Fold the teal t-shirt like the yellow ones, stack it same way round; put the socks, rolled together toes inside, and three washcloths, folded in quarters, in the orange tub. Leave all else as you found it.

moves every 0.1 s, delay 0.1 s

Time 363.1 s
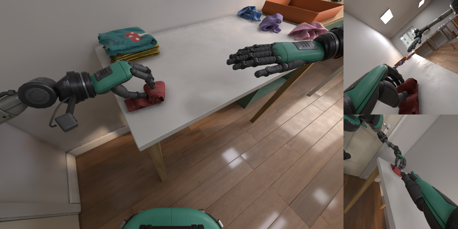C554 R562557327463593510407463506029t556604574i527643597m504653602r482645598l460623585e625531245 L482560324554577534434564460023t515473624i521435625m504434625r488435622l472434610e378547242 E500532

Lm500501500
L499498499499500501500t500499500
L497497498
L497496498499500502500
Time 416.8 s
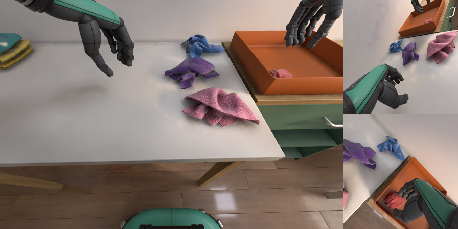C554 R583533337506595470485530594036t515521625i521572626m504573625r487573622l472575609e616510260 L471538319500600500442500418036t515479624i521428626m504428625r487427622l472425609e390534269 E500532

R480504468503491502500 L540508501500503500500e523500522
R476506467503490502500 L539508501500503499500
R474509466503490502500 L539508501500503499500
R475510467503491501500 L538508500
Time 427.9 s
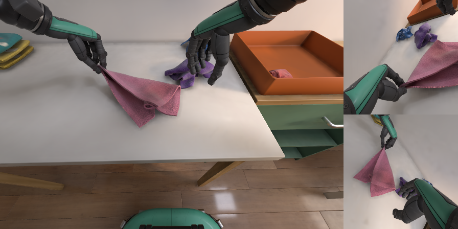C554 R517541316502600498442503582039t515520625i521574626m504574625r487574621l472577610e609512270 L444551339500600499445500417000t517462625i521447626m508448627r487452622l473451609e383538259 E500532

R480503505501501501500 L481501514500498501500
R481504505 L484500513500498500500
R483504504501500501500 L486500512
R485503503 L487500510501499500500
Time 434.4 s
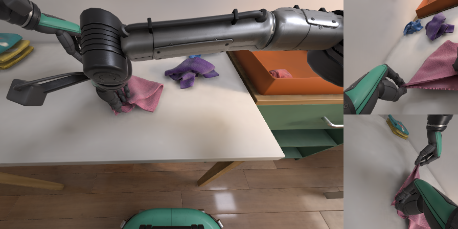C554 R460565311500600501435499576001t515537626i522552626m504552627r487557622l472550609e562512293 L432552348500600500448500415000t517462625i521447626m508448627r487452622l473451609e384538260 E500532

Rt503531486i498481492m501491495r501496498 L499499501
Rt505539480i497477489m501488494r501495498
Rr500496499
R500502499
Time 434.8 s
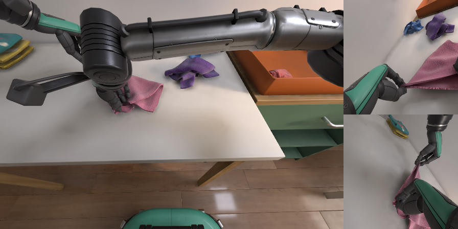C554 R460565311500600501435499576000t515539625i521552626m505552626r488554620l472550609e562512293 L432552349500600500448500415000t517462625i521447626m508448627r487452622l473451609e384538260 E500532

hold
R500501499r500498499 L500499500
R502496499 L499496499
R504490499500500501500 L499493498501500500500
R506485500501500501500 L499491497
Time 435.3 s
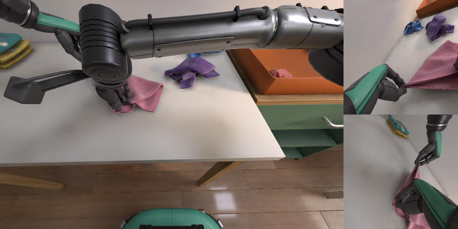C554 R461564311500600500435500576000t515540625i522551626m505552626r488552620l472550609e562512293 L432551348501600500448500415000t517462625i521447626m508448627r487452622l473451609e384538260 E500532

R506481500501501501500 L500490496501500499500
R506479501501501501500 L499490496502500499500
R506479501501500501500 L499490496
R507479501501500501500 L499491495501500499500
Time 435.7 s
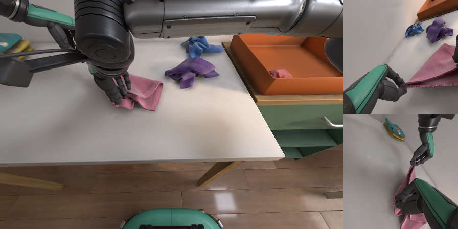C554 R463557311498600502436497577000t515540625i522551626m505552626r488551620l472550609e565509292 L431547347501600502448503415000t517462625i521447626m508448627r487452622l473451609e383537259 E500532

R506480501e507489496 L499491496501500499500
R505483500500500501500 L499492497
R504486501 L500493497501501500500
hold
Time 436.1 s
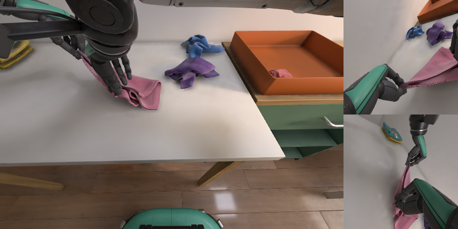C554 R466548312497600503436496577000t515540625i522551626m505552626r488551620l472550609e568506291 L431543345502600504448504415000t517462625i521447626m508448627r487452622l473451609e382536258 E500532

R501498500501501500500
hold
R500500499500500500500
L500499500
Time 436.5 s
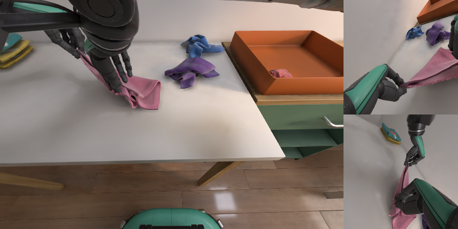C554 R466547312497600504437495577000t515540625i522551626m505552626r488551620l472550609e569505290 L431542345502600504447505415000t517462625i521447626m508448627r487452622l473451609e382535258 E500532

R500498501 L500498499
R502493502501500501500 L500494498501500499500
R504489502 L499490496502499499500
R506486503502501501500 L499488495502499499500e496494494
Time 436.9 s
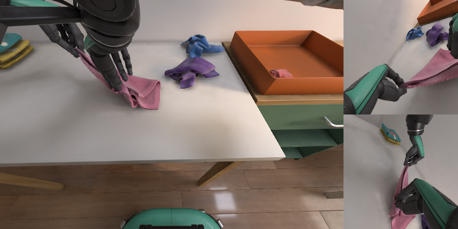C554 R466545312496600504437494577000t515540625i522551626m505552626r488551620l472550609e569505290 L431541345503600505448506415000t517462625i521447626m508448627r487452622l473451609e382535258 E500532

R507483504502501502500 L499486494502500499500
R508481505502501502500 L499484493503500498500
R508480505502501502500 L500482493503500498500
R508478506503501502500 L499480492503500498500
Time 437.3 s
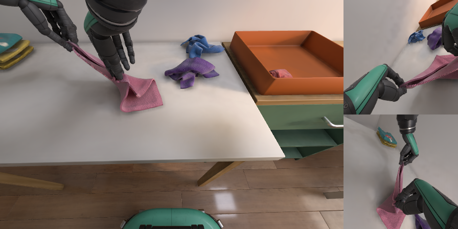C554 R469538314494600507438490578000t515540625i522551626m505552626r488551620l472550609e572503289 L431535342505599509448510415000t517462625i521447626m508447627r487452622l473451609e380533256 E500532

R508476506503501502500 L500479491503500498500
R509475507503501502500e508492493 L500479491503500498500
R509475508503501502500e508491494 L499478490503500498500
R509475508503501503500e508492494 L499477490503500497500
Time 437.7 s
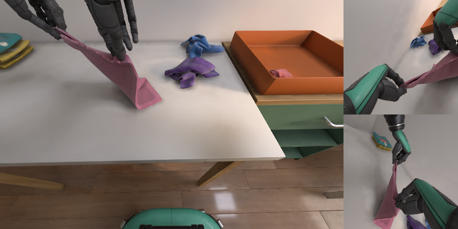C554 R473528318491599512439485578000t515540625i522551626m505552626r488551620l472550609e576500287 L431526339508599513449516416000t517462625i521447626m508447627r487452622l473451609e379531254 E500532

R508473508504501503500e506493495 L500476489504500497500
R508474508504501503500 L501477489504499498500
R507475508504501503500 L502477489504499498500
R507476508504501503500 L502478489504500497500
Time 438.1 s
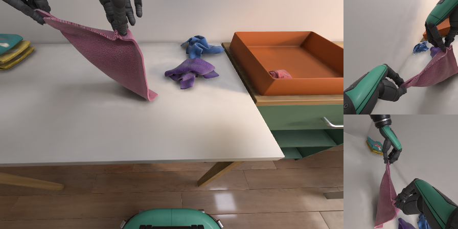C553 R476518321487598517441479578000t515540625i522551626m505552626r488551620l472550609e579498285 L431517335511598519450522416000t517462625i521447626m508447627r487452622l473451609e378529252 E500532

R507477508504501503500 L502478490504500497500
R506478507504501502500 L503479490504499498500
R506480507504501502500 L503481490503499498500
R506482506503501502500 L503482491503499498500
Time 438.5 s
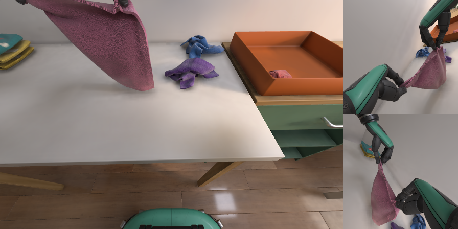C553 R479507326483596523444471577000t515540625i522551626m505552626r488551620l472550609e581497283 L432507331515596525452529417000t517462625i521446626m508447627r487452622l473451609e378528251 E500532

R505484504503501502500 L503484493503499498500
R505487503503502502500e503495496 L503487494503499498500
R504490503502502502500e503495496 L503490495
L501495497501500499500
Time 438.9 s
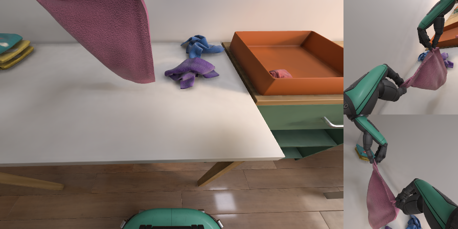C554 R481501328481594528446467577000t515540625i522551626m505552626r488551620l472550609e582495282 L433501328517594529454534418000t517461625i521446627m508447627r487452622l473451609e378526250 E500532

L500498499
hold
hold
hold
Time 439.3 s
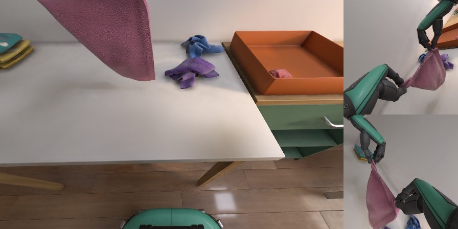C554 R481500328481594528447466578000t515540625i522551626m505552626r488551620l472550609e582494282 L433500327518594530454535418000t517461625i521446627m508447627r487452622l473451609e378526250 E500532

hold
hold
hold
hold
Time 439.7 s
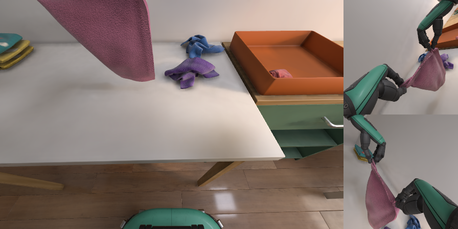C554 R481500328481594528447466577000t515540625i522551626m505552626r488551620l472550609e582494282 L433500327518594530454535418000t517461625i521446627m508447627r487452622l473451609e378526250 E500532

hold
hold
hold
hold
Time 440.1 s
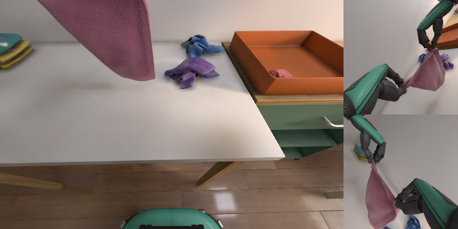C554 R481500328481594528447466577000t515540625i522551626m505552626r488551620l472550609e582494282 L433500327518594530454535418000t517461625i521446627m508447627r487452622l473451609e378526250 E500532

hold
hold
hold
hold
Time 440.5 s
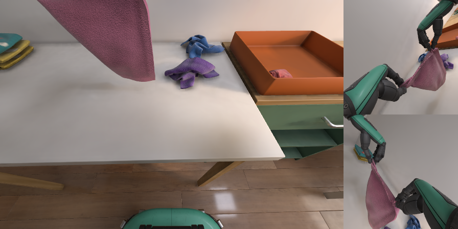C554 R481500328481594528447466577000t515540625i522551626m505552626r488551620l472550609e582494282 L433500327518594530454535418000t517461625i521446627m508447627r487452622l473451609e378526250 E500532

hold
R500499501 L500500501
R498499505 L498499506500499501500
R496499511 L496499511
R494499515500499500500 L494499515500498500500
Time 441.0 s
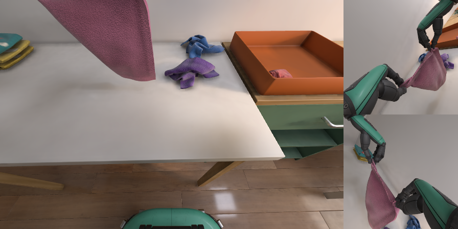C553 R481500329481594528447466577000t515540625i522551626m505552626r488551620l472550609e582494282 L433500328517594530454534418000t517461625i521446627m508447627r487452622l473451609e378526252 E500532

R494499517l500499500 L493499517501498500500
R493498518 L494498518
R494498519501499500500 L494498519500498500500
R494499520 L493499520500498500500
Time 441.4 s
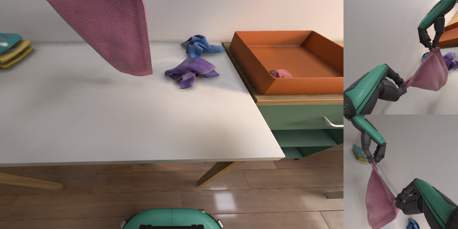C554 R478500336480594527446466577000t515540625i522551626m505552626r488551620l472549609e577495284 L431500336516594530456534417000t517461625i521446627m508447627r487452622l473451609e380526256 E500532

R493499521 L493499522501498500500e506497510
R493499522 L493499523501498500500e506496510
R493499523501499500500 L493499523501497500500
R494500525e485502504 L494500525500497501500
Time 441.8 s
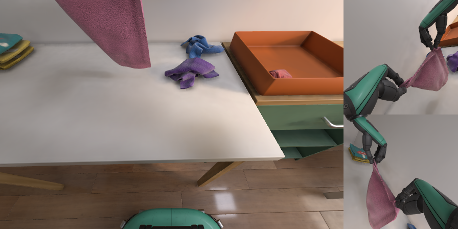C553 R475499344480594528445466576000t515540625i522551626m505552626r488551620l472549609e572496286 L428500344515594531458534416000t517461625i521446627m508447627r487452622l473451609e383525261 E500532

R494499526e484501503 L494499527500498501500
R495499527501499501500e482501504 L494499528501498500500
R495501530e479504505 L494501530502497500500
R495501534501499501500e477504503 L494501534502496500500
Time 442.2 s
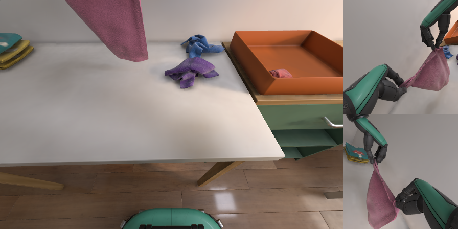C554 R472499357480594528444466575000t515540625i522551626m505552626r488551620l472549609e564497288 L425499357514594531461534414000t517461625i521446627m508447627r487452622l473451609e388523268 E500532

R494503536502499501500 L494503536501496500500
R495504537502498501500 L495505536502497499500
R496506534 L495506534502497499500
R497508525502499501500 L496508526502496500500
